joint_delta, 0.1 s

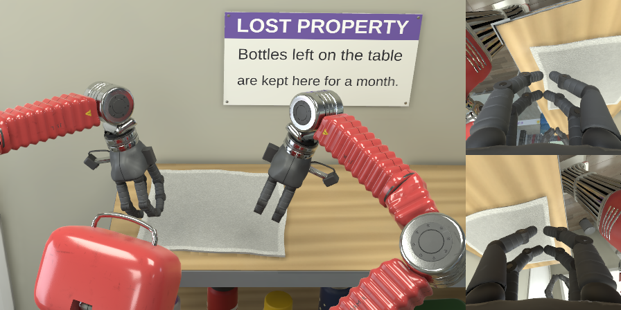R joints -22 128 50 97 -39 91 54, 410 -274 100, 7 31 -95, -96 28 3, 9, tips 18 -17 145, 18 8 143, -18 8 143, -18 -8 143. L joints 148 9 -123 81 -18 77 36, 424 -44 90, -5 -28 -96, 97 -25 2, 8, tips 18 16 144, 18 -8 143, -18 -8 143, -18 8 143. Torso joints 741. Camera -812 -161 956, 86 -3 -51, -2 -100 2

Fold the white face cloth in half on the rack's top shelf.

R476483513510496488425510t500498502i500511504m500511504r500489504 L499512500531494461581509t500503503i500489504m500489504r500511504
